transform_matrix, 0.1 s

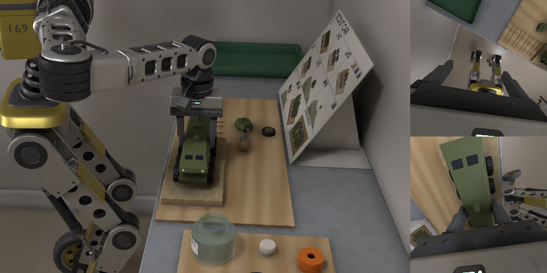R 325 -365 90, 0 1 -100, -98 21 0, 57. L 306 152 342, 0 0 -100, 0 -100 0, 110. Base. Camera 178 -1336 662, 15 86 -50, 99 -16 1
right matrix: -0.214 -0.977 0.001 0.325 -0.977 0.214 0.013 -0.365 -0.013 0.001 -1.000 0.090; gripper: 0.057
left matrix: 1.000 0.002 0.000 0.306 0.002 -1.000 -0.001 0.152 0.000 0.001 -1.000 0.342; gripper: 0.110
base: 0.000 0.000 0.000

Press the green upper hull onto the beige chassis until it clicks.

right matrix: -0.222 -0.975 0.006 0.324 -0.974 0.222 0.036 -0.365 -0.036 0.002 -0.999 0.082; gripper: 0.047
